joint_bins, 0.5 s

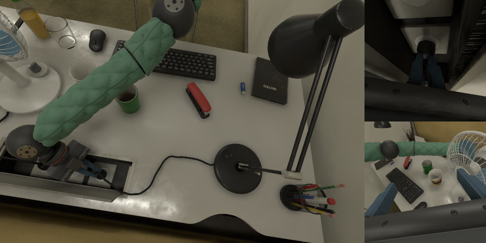R joints -3 49 37 139 -75 75 -16, 505 -389 1162, 53 76 -38, 81 -58 -4, 110. L joints 70 -9 -87 32 -139 92 -64, 989 -72 721, 19 56 -81, -94 34 1, 10. Torso joints 657. Camera 1011 171 1350, -38 3 -92, -15 98 10

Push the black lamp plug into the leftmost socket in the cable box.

129 129 126 127 127 127 128 255 124 120 126 109 128 117 123 0 128
